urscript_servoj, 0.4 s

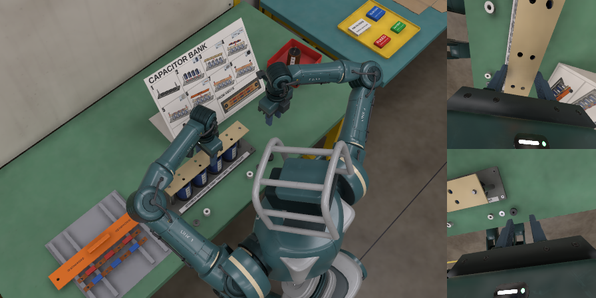R joints 132 57 -97 117 -56 105 -118, 333 -228 171, -1 0 -100, 3 -100 0, 33. L joints 125 15 -101 93 -57 88 -15, 400 10 128, 0 1 -100, 100 1 0, 55. Torso joints 243. Base. Camera -193 475 1394, 39 -35 -85, -69 -72 -1
servoj([2.3036, 0.9893, -1.6849, 2.0351, -0.9702, 1.8333, -2.0639]) # right
rq_move(179) # right
servoj([2.1736, 0.2651, -1.7635, 1.6276, -0.9932, 1.5390, -0.2677]) # left
rq_move(127) # left
set_torso([0.243])
set_base([0.000, 0.000, 0.0000])

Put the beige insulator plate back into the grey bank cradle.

servoj([2.3024, 0.9882, -1.6857, 2.0330, -0.9708, 1.8332, -2.0653]) # right
servoj([2.1811, 0.2645, -1.7877, 1.6410, -0.9883, 1.5128, -0.2728]) # left
rq_move(150) # left
set_base([0.000, 0.000, -0.0002])
